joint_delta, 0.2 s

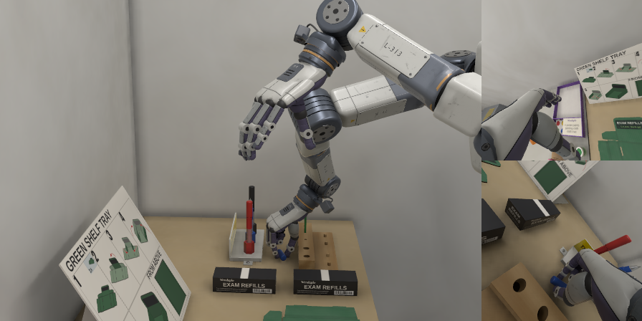R joints 80 9 140 105 -23 -70 -140, 360 -508 16, 0 -10 -100, 98 -21 2, 5, tips 14 31 125, 16 57 126, 6 44 71, -10 40 63, -21 39 57. L joints 91 12 -66 83 53 -98 61, 625 -8 452, 0 0 -100, -100 0 0, 96, tips 15 12 123, 21 -106 124, 4 -106 125, -13 -107 122, -28 -104 102. Torso joints 852. Base. Camera 1090 915 718, -38 -88 -27, -92 40 0

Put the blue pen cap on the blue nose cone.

R498501501497501500500495t501511497i501491497m500500497r500500498l501501498 L500499500498500500499500 B500500500
